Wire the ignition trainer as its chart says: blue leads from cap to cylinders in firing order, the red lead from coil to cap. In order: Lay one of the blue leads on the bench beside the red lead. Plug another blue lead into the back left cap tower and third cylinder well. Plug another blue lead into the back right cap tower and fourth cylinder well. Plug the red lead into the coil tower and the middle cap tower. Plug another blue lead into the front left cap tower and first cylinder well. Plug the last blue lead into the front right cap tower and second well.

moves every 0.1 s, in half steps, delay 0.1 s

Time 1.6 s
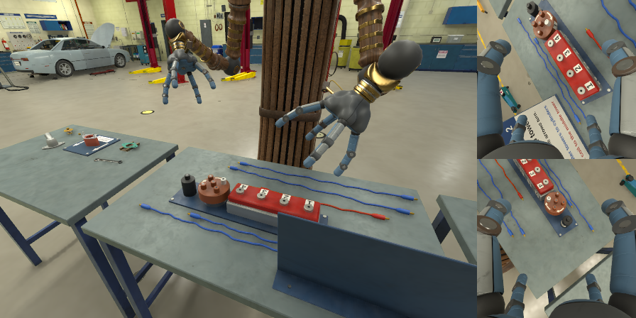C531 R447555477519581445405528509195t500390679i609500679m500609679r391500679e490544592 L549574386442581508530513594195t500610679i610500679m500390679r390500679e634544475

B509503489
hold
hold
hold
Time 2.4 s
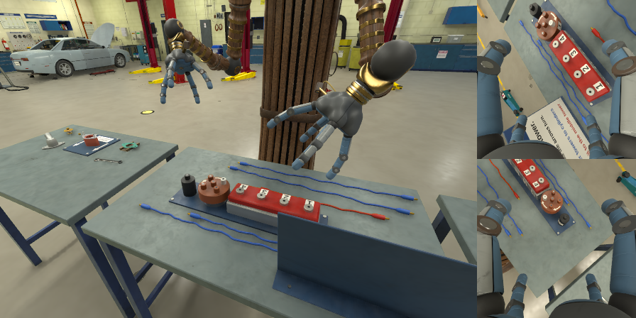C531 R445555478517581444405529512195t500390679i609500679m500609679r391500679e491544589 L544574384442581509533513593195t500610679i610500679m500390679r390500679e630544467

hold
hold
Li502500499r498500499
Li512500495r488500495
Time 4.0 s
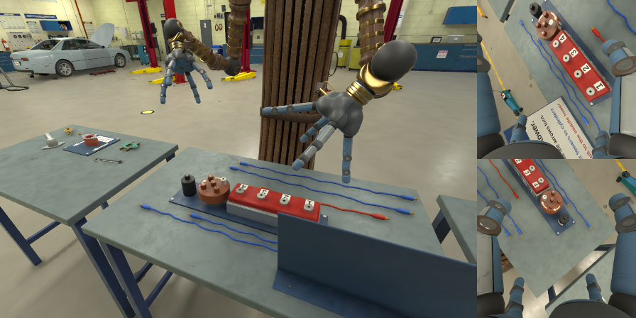C531 R445555477517581444405528512195t500390679i624500673m500609679r376500673e491544589 L544574384442581509533513593195t500610679i646500657m500390679r354500657e630544467

Ri516500488r484500488
Ri506500495r494500495
Ri505500496r495500496
Ri505500496r495500496
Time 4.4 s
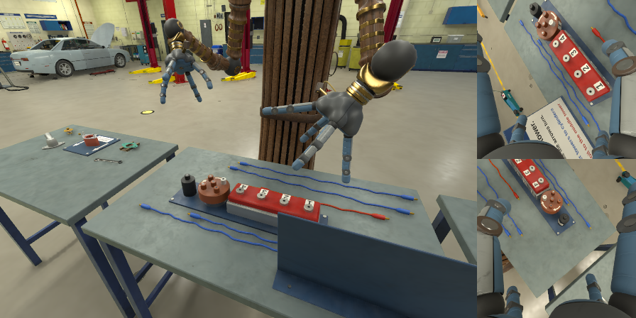C531 R445555477517581444405528512195t500390679i641500662m500609679r359500662e491544589 L544574384442581509533513593195t500610679i646500657m500390679r354500657e630544467

Ri504500496r496500496
R502500502
R504502500i503500497r497500497
R506504496500498500500i505500496r495500496
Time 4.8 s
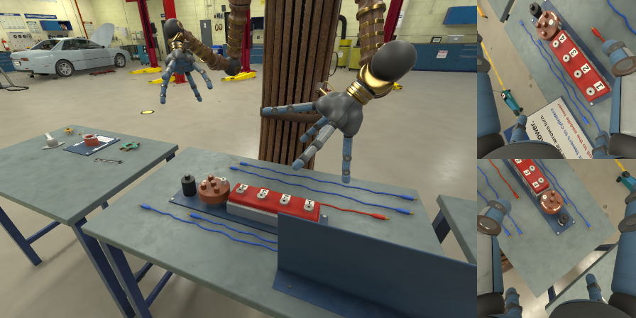C531 R445555477517581444405528512195t500390679i642500661m500609679r358500661e491544589 L544574384442581509533513593195t500610679i646500657m500390679r354500657e630544467

R506506494e506506486
R508508490498496500500i503500497r497500497e510508482
R510510488e510506484
R512512486498496502500e508506482
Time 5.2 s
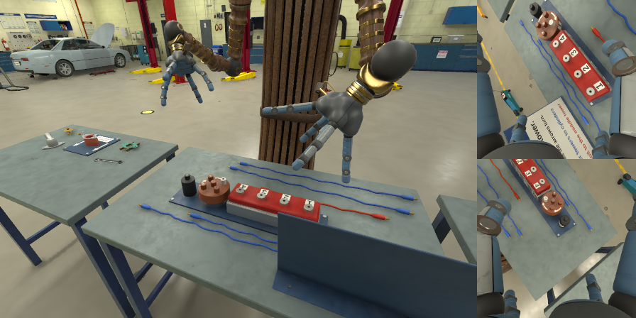C531 R446557475519581444405529509195t500390679i646500657m500609679r354500657e493545587 L544574384442581509533513594195t500610679i646500657m500390679r354500657e630544467

R512512484498494502500e510508480
R514514482498494502500e510508476
R514516478498494502500e512508474
R516518474498492502500e513508470
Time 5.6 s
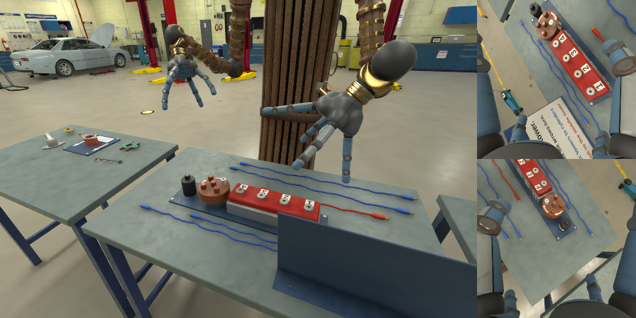C531 R449560471520580444404528505195t500390679i646500657m500609679r354500657e495546584 L544574384442581509533513594195t500610679i646500657m500390679r354500657e630544467

R519516472498492502500e513508468
R519516468498492502500e513510468
R519518466498490504500e513510466
R519518462496488506500e513510462
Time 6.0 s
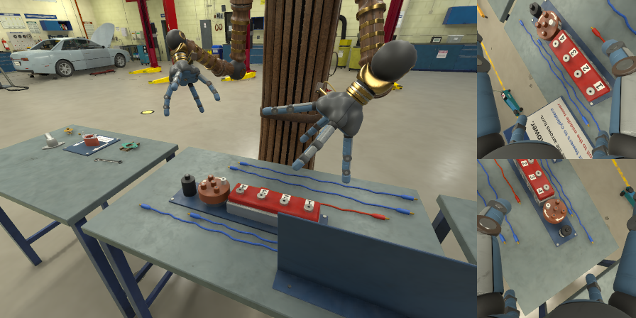C531 R452564464522580444403526498195t500390679i646500657m500609679r354500657e498548578 L544574384442581509533513593195t500610679i646500657m500390679r354500657e630544467

R521516460496488506500e513508460
R521514456496488506500e513508458
R521514454496488506500e511508456
R521512450496486508500e509508454
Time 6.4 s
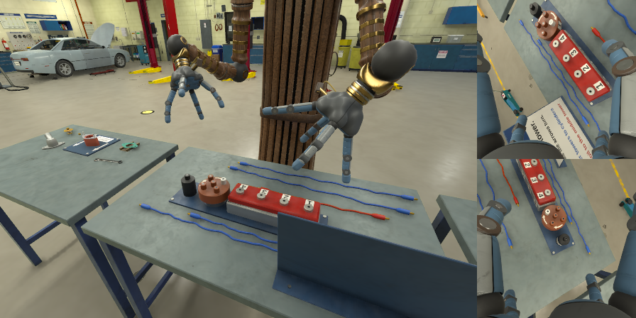C531 R457568454524579444403521488195t500390679i646500657m500609679r354500657e501550571 L544574384442581509533513594195t500610679i646500657m500390679r354500657e630544467

R521512448496484510500e507506452
R519508444496484512500e505504450
R517508442496484514500e503504450
R517506442494482514500e499502450
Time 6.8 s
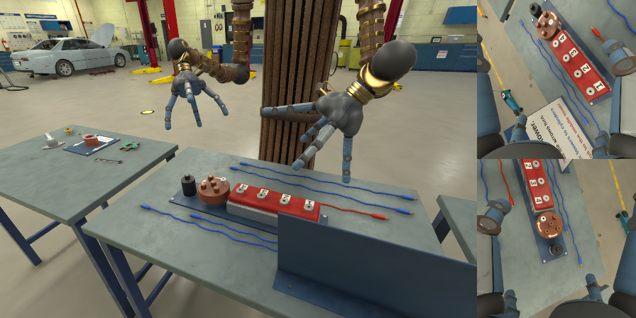C531 R461571442525579444404513476195t500390679i646500657m500609679r354500657e502551561 L544574384442581509533513594195t500610679i646500657m500390679r354500657e630544467

R515502440494480516500e497502448
R511500438496480518500e493500446
R507498438496480520500
R507496438496480520500
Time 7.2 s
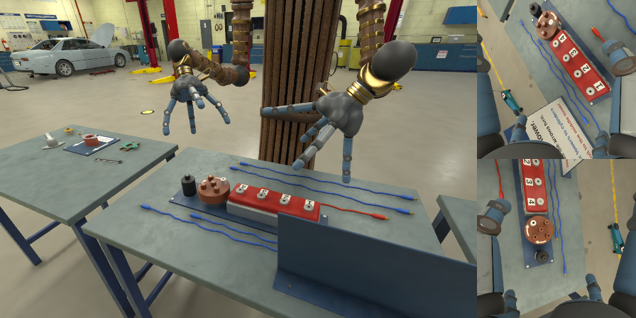C531 R464572428523580445408500461195t500390679i646500657m500609679r354500657e502551550 L545574384442581509533513594195t500610679i646500657m500390679r354500657e630544468

R503496440496478522500
R497494442496478526500e479494448
R491492442497478528500e473492449
R483492438499474534500e463488445
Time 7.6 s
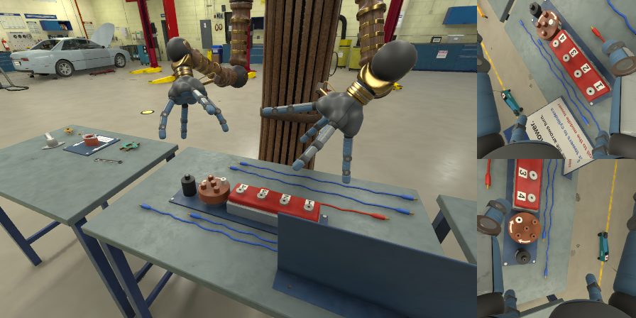C531 R464572415519583447416485447195t500390679i646500657m500609679r354500657e499550539 L545574383442581509533513594195t500610679i646500657m500390679r354500657e630544468

R479490440499474534500e461486447
R475494450501476532500e463486455
R471494455501474534500e461486457
R465492459503474536500e457484461
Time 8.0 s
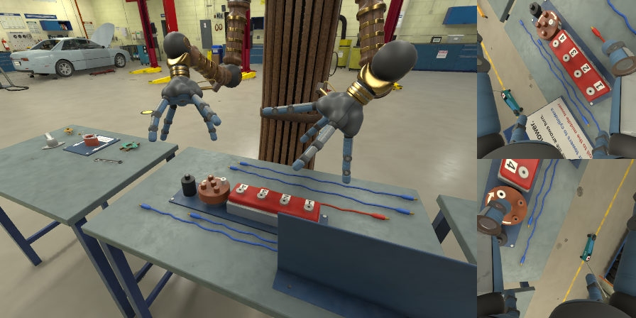C531 R458571402507586450436466431195t500390679i646500657m500609679r354500657e491548528 L545574383442581509533513594195t500610679i646500657m500390679r354500657e630544468

R459494463505474538500e453482463
R453494467507474538500e449478467
R449496473509474538500e445478471
R446498475509472540500e442476475
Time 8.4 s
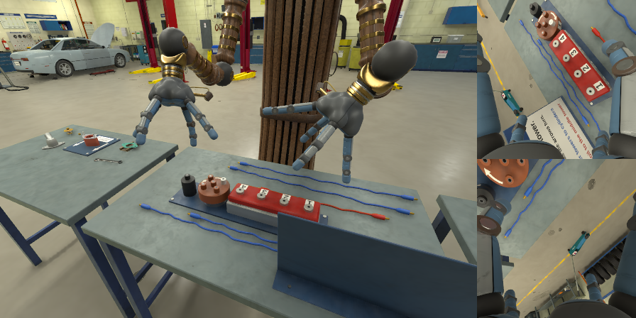C531 R448570393492589455463455419195t500390679i646500657m500609679r354500657e481544521 L545574384442581509533513594195t500610679i646500657m500390679r354500657e630544468

R448500477511468540500e442476479
R452500479513464540500e440472479
R460502479515460538500e438470479
R474506478517454534500e436466479
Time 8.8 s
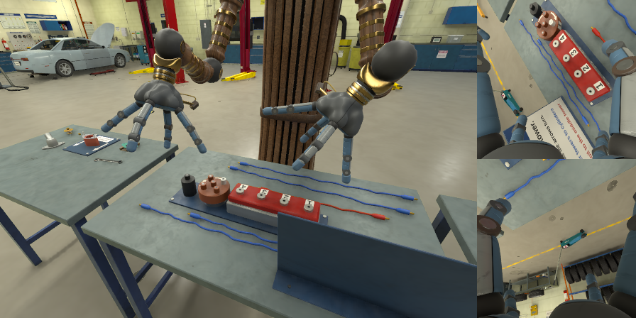C531 R436570388476588459500458409195t500390679i646500657m500609679r354500657e469539517 L544574384442581509533513594195t500610679i646500657m500390679r354500657e630544468

R490510474519446530500e436462477
R507514472519438526500e438458477
R523518472520434522500e442456475
R532520479520434516500e446456475
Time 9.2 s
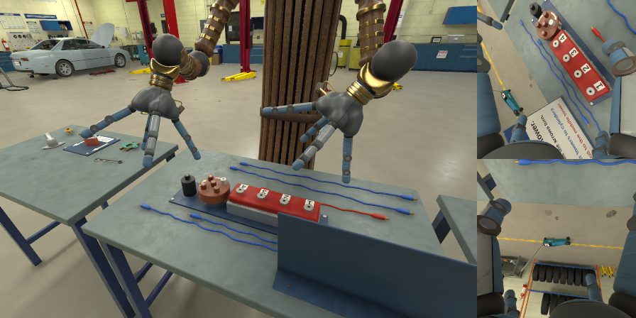C531 R435574382472588461548477415195t500390679i646500657m500609679r354500657e455531513 L544574384442581509533513594195t500610679i646500657m500390679r354500657e630544468

R536522485520436512500e451456473
R538524489518438510500e455456473
R536526497518440508500e459454473
R532526503518442504500e461454473
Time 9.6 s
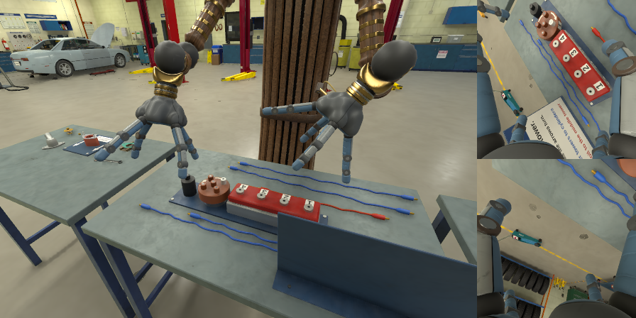C531 R443580378481591463584496446195t500390679i646500657m500609679r354500657e444522508 L544574384442581509533513594195t500610679i646500657m500390679r354500657e630544468

R526526508518444504500e465454473
R520526512516446504500e466454475
R512524516516450502500e468454475
R504524522516452502500e470454477
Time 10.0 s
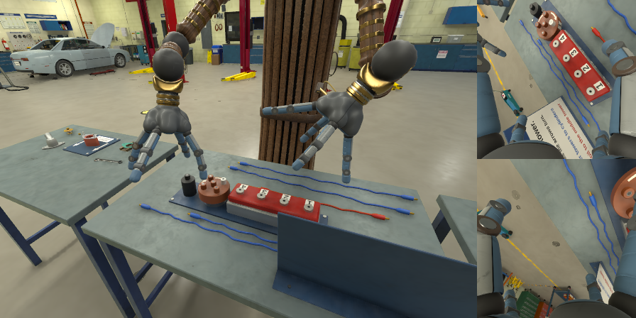C531 R448587380490595470599505486195t500390679i646500657m500609679r354500657e436513504 L544574384442581509533513593195t500610679i646500657m500390679r354500657e630544468

R498522524514454502500e472454477
R492520526514458502500e474456480
R485518528514462502500e476458480
R479516528512464502500e478456480
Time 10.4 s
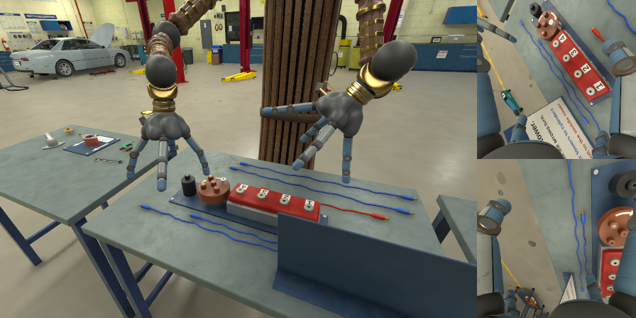C531 R447592385497598479598508521195t500390679i646500657m500609679r354500657e429503501 L544574384442581509533513594195t500610679i646500657m500390679r354500657e630544468

R473514529512466502500e480456482
R469510529512468500500e484460482
R465508529510470500500e484462484
R463506527510472500500e486462484
